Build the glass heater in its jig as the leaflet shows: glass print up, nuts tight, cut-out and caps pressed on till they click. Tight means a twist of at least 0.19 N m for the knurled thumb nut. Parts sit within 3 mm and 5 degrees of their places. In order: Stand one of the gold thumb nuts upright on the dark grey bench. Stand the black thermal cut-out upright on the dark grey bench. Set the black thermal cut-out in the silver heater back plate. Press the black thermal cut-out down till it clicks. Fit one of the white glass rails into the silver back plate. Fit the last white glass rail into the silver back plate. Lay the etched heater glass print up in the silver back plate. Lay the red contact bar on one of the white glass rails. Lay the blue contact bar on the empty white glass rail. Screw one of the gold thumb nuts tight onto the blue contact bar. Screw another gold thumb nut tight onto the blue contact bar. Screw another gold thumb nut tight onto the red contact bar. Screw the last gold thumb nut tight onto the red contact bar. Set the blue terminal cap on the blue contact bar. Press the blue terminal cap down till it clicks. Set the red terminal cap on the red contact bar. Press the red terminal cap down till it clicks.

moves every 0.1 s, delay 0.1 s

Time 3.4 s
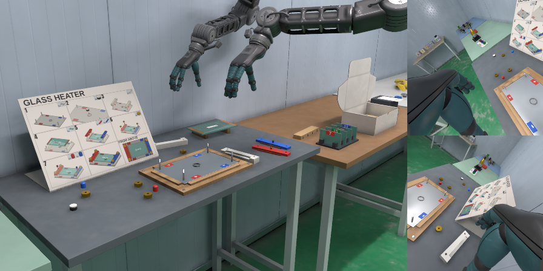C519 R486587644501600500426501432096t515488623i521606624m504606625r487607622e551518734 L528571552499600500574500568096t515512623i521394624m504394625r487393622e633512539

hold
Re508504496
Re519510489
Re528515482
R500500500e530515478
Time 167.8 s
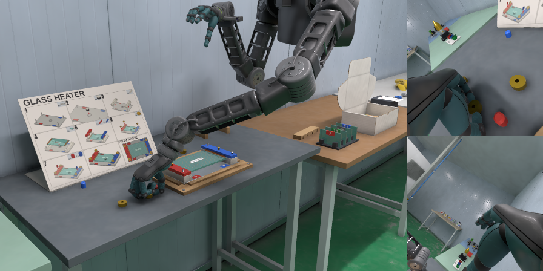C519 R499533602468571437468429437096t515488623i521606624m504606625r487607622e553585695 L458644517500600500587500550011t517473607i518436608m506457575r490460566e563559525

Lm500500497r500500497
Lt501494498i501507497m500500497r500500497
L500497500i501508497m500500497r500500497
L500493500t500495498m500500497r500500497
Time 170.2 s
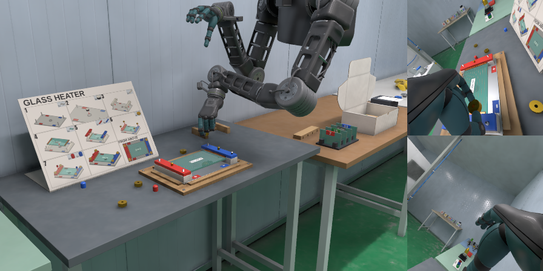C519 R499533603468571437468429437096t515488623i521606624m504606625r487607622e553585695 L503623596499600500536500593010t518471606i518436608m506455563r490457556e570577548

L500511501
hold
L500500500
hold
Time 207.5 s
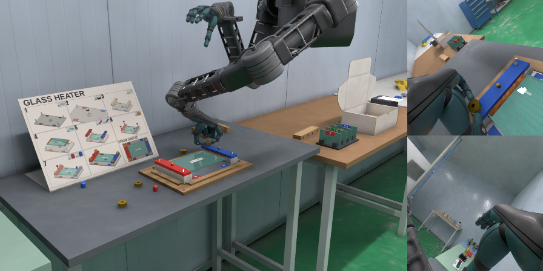C519 R498533602468570437468429437096t515488623i521606624m504606625r487607622e553586694 L503632599500600499414499448016t518475607i517432608m507455563r490457556e542550539

L499500499501439500500m500501508r500502508
L499500499500439501500m500500506e540501460
L499499499500444501500m500499504r500500504
L499499499501449501500m500500503r500500502
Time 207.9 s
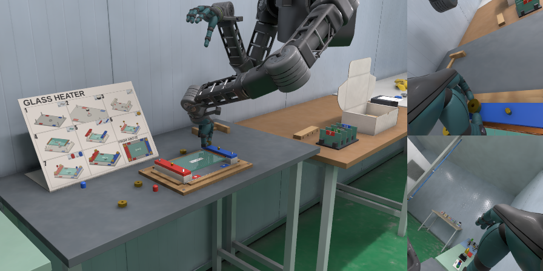C519 R499533602468570437468429437096t515488623i521606624m504606625r487607622e553585695 L503632598501600498491498400015t517475606i517432608m507457572r490460564e560551520

L501500500501453501500e534506482
L502499501501455501500r500500501e541520492
L501500500501456500500e545531502
L501501499500456500500
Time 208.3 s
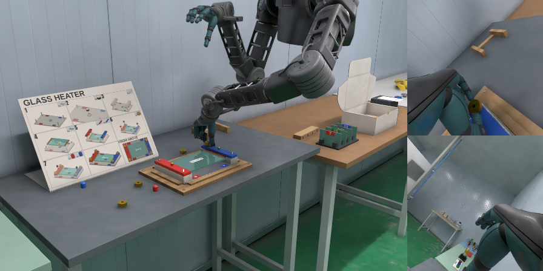C519 R499533602468570437468429437096t515488623i521606624m504606625r487607622e553585695 L503632598501600500546500411015t517475606i517432608m507457574r490460566e570554515

L500500499499455501500
L500499500499453501500
L501500500500448501500
L501500500499443500500
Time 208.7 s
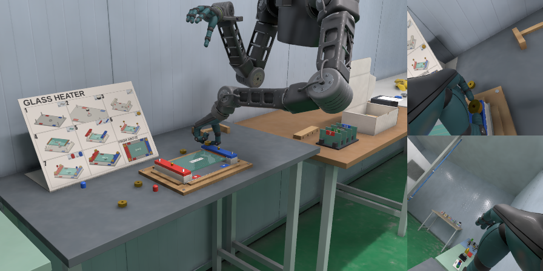C519 R498533602468571437468429437096t515488623i521606624m504606625r487607622e553585695 L503632597501600500590499457015t517475606i517432608m507457574r490460566e586566520

L501500500499439500500
L501500501499441501500
L502500501499460501500t500499500
L502500500499482500500
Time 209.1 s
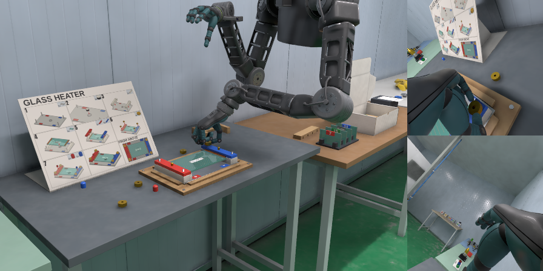C519 R499533603468571437468429437096t515488623i521606624m504606625r487607622e553585695 L504632597500600502594500535015t517475606i517432608m507457574r490460566e596581541

hold
hold
hold
hold
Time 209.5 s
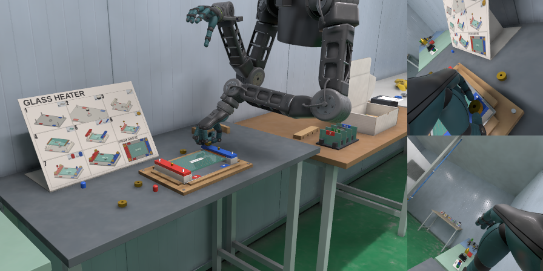C519 R499533602468571437468429437096t515488623i521606624m504606625r487607622e553585695 L504631597500600501591500542015t517474606i517432608m507457574r490460566e596583546

L499499501t500495500i501505500
L499499502499501500500
Lt500501500i501505500
L499499500500502500500t500502500i500501500
L499500500500511500500t501492497i501508496m500500499r500500499
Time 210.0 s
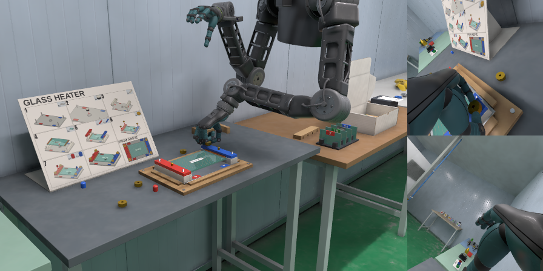C519 R499533602468571437468429437096t515488623i521606624m504606625r487607622e553585695 L504631597500600500591500542011t517472607i518436608m507457574r490460566e596584547

L499500500500522500500t502481492i503516491m500500497r500500497
L499500499500529500500t503475488i505521486
L499500500500530500500m500500497r500500497
L498500500500530500500t502475487i505523485m500500497r500500497e491481467
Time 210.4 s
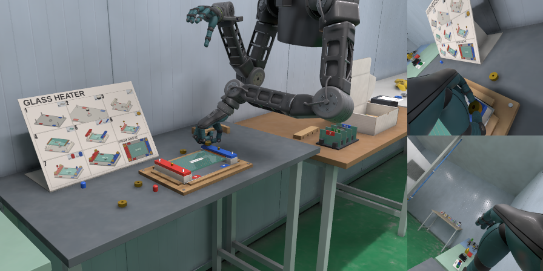C519 R499533602468570437468429437096t515488623i521606624m504606625r487607622e553585695 L503631597500600500599500517010t518472606i518437608m507457572r490459564e596580539

L498501500501530500500m500500497
L498501501501530500500m500500497r500500497
L498502501500530500500t500475486m500500497
L498503501500531500500m500500497r500499497
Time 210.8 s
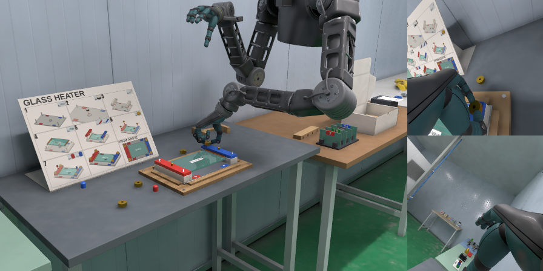C519 R499533602468570437468429437096t515488623i521606624m504606625r487607622e553585695 L503631597500600500597500475009t520471607i518437608m507457568r490459560e591573527

L498503501501531500500
L499504502501530500500m500499497r500499498
L499504502500530500500
L499504502500530500500r500499499
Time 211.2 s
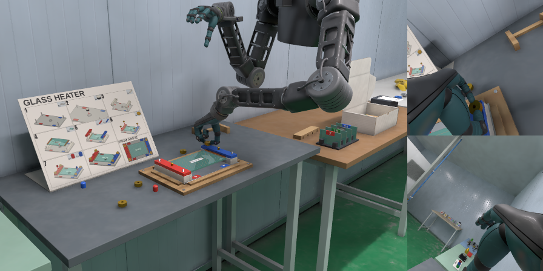C519 R499533602468570437468429437096t515488623i521606624m504606625r487607622e553585695 L503631598500600500578500438009t521471607i518437608m507456565r490458557e584564519

L499505502501529500500
L500505502501519500500
L500505502
Lt496475485m500499499r500499499
